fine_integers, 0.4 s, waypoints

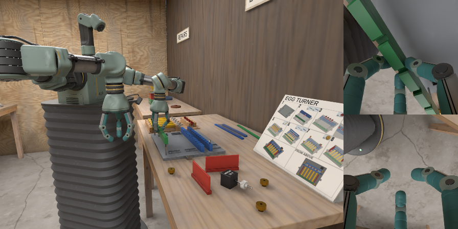R 340 -297 164, 0 0 -100, 43 -90 0, 37, tips 0 -26 146, 23 13 147, -23 13 147. L 353 64 92, -5 -3 -100, 86 51 -6, 21, tips 0 15 147, 17 -11 148, -17 -11 148. Base. Camera 728 -919 387, -29 93 -21, 96 29 -2
33969,-29720,16422,30596,6930,1,3659,0,-2625,14643,2270,1306,14690,-2295,1313,14696,35297,6430,9179,-15356,-27031,819,2098,0,1508,14723,1661,-1129,14798,-1685,-1133,14791,0,0,0

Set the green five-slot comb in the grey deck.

33970,-29714,16425,30593,6931,3,3636,0,-2630,14639,2246,1281,14679,-2279,1296,14704,35290,6493,8620,-15306,-26935,787,646,0,-247,13777,908,157,14278,-929,148,14277,0,-3,0
